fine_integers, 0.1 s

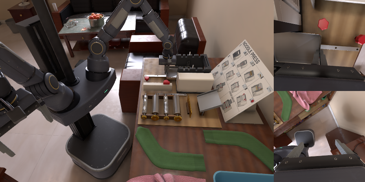R 363 -405 395, 0 0 -100, 0 -100 0, 110. L 412 435 45, 0 0 -100, -91 -42 0, 2. Base. Camera 766 -461 786, -41 59 -69, 85 52 -6
36316,-40518,39452,-31407,-1,27,11000,41228,43500,4494,-26505,16842,83,246,0,0,0

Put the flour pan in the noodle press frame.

36308,-40536,39447,-31406,-1,16,11000,43191,44450,4415,-26447,16814,24,17,1,-7,-6
